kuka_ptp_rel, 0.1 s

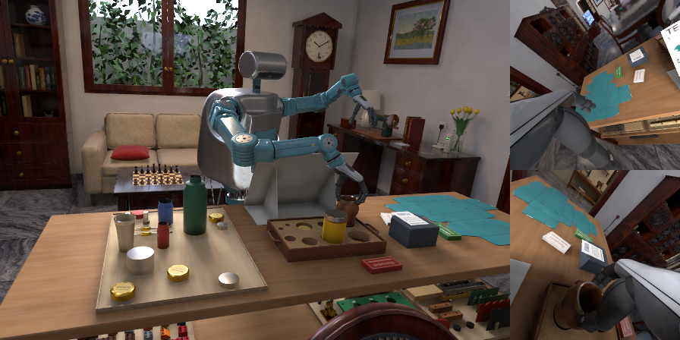R joints 76 40 -67 88 56 -65 28, 620 -195 953, 1 0 -100, 95 31 1, 53, tips 15 11 125, 24 79 125, 7 79 125. L joints 100 76 -62 113 86 -85 27, 468 360 1151, 0 0 -100, -99 17 0, 96, tips 15 12 123, 23 -106 124, 6 -106 125. Torso joints 296. Base. Camera 972 -1403 1391, -51 81 -28, 84 55 6

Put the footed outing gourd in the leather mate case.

R: PTP_REL {A1 -0.32, A2 -0.12, A3 -0.09, A4 -0.20, A5 -0.27, A6 0.34, A7 0.02}
R: GRIP(37.7)
